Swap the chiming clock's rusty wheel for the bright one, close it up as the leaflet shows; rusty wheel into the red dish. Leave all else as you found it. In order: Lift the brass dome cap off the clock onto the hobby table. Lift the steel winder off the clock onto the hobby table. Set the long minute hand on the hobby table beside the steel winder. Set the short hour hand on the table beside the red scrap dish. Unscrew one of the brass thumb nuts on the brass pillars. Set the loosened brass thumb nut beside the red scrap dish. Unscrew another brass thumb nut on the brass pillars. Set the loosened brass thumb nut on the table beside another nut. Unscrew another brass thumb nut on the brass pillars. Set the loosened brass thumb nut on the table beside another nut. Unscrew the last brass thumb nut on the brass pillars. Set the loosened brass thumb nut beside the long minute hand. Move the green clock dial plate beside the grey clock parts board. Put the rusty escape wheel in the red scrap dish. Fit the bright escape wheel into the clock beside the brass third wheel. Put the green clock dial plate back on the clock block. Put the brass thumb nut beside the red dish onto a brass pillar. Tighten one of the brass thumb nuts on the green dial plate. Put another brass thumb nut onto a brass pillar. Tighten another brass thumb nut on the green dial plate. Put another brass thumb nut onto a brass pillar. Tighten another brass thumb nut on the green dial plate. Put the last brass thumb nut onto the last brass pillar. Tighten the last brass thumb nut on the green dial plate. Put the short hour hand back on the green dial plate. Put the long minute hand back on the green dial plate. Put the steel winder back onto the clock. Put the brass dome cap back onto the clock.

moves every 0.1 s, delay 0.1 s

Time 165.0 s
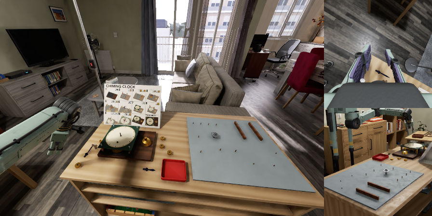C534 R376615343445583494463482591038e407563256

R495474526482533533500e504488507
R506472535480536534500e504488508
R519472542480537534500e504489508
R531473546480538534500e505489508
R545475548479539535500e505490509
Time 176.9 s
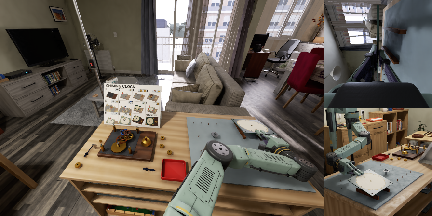C534 R643630375511519598498598481003e548600317

R501512501
R500510500
R500507500500500500522
hold
hold
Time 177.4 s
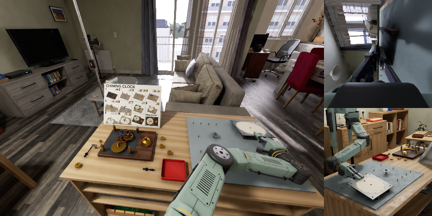C534 R643636375511519598498598481007e549603316

hold
hold
hold
R500502500
R500506500
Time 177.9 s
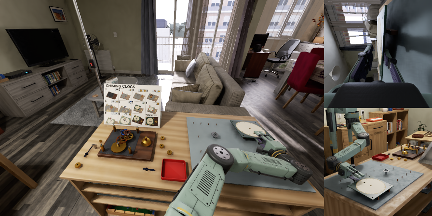C534 R643636375511519598498598481028e549604316

R500509500e502501498
R500510500
R500509500
R500509500
R500507495
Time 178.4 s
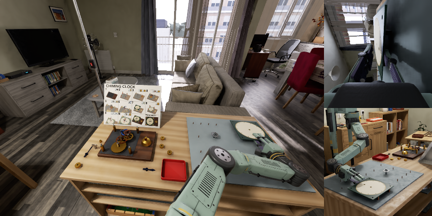C534 R643641375511519598498598481028e549605315

R499503486
R498499480
R497494481
R498494486
R500496492
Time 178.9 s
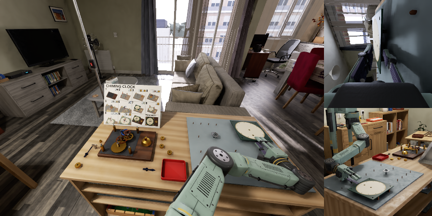C533 R643641369511519598498598481028e549606315

R500499498
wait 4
R501501500
hold
hold
hold
